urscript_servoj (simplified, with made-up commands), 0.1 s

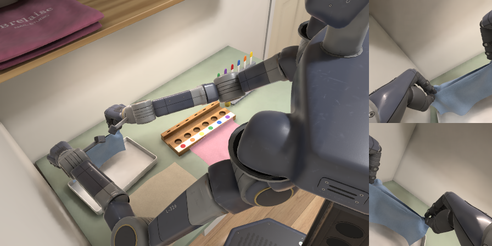R joints -8 56 -57 49 -8 -58 76, 697 44 149, 35 3 -94, 92 -17 34, 0, tips 14 38 124, 21 49 125, 2 46 125, -12 47 122, -28 49 109. L joints 37 59 -71 54 57 -28 3, 731 229 148, 32 -15 -94, -93 16 -34, 0, tips 13 -41 122, 22 -48 125, 5 -52 126, -12 -47 122, -28 -49 109. Torso joints 616. Base. Camera 25 518 895, 41 -58 -70, -86 -51 -8
right: servoj([-0.1444, 0.9750, -1.0015, 0.8557, -0.1383, -1.0169, 1.3185])
right: rq_move(255)
right: set_thumb([0.014, 0.038, 0.124])
right: set_index([0.021, 0.049, 0.125])
right: set_middle([0.002, 0.046, 0.125])
right: set_ring([-0.012, 0.047, 0.122])
right: set_little([-0.028, 0.049, 0.109])
left: servoj([0.6429, 1.0284, -1.2426, 0.9435, 0.9938, -0.4928, 0.0458])
left: rq_move(255)
left: set_thumb([0.013, -0.041, 0.122])
left: set_index([0.022, -0.048, 0.125])
left: set_middle([0.005, -0.052, 0.126])
left: set_ring([-0.012, -0.047, 0.122])
left: set_little([-0.028, -0.049, 0.109])
set_torso([0.616])
set_base([0.000, 0.000, 0.0000])

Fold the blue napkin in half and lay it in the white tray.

right: servoj([-0.1412, 0.9732, -1.0023, 0.8566, -0.1397, -1.0189, 1.3164])
right: set_thumb([0.019, 0.072, 0.106])
right: set_index([0.019, 0.028, 0.115])
right: set_middle([0.005, 0.038, 0.120])
left: servoj([0.6442, 1.0289, -1.2420, 0.9407, 0.9957, -0.4913, 0.0413])
left: set_thumb([0.019, -0.068, 0.108])
left: set_index([0.019, -0.029, 0.115])
left: set_middle([0.005, -0.040, 0.120])
left: set_ring([-0.012, -0.048, 0.122])
